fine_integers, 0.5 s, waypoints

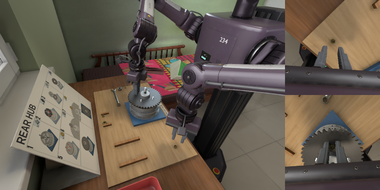R 455 -85 132, 0 -1 -100, -65 -76 0, 14. L 371 187 72, 0 0 -100, 69 -72 0, 24. Base. Camera 633 459 552, -28 -74 -61, -94 34 2
45510,-8479,13219,29386,-10939,67,1371,37119,18663,7242,29115,11738,-58,2414,0,0,0

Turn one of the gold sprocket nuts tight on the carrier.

45029,-8665,13249,20063,-24144,76,2869,37093,18657,7258,29113,11737,-53,2414,7,-2,-1
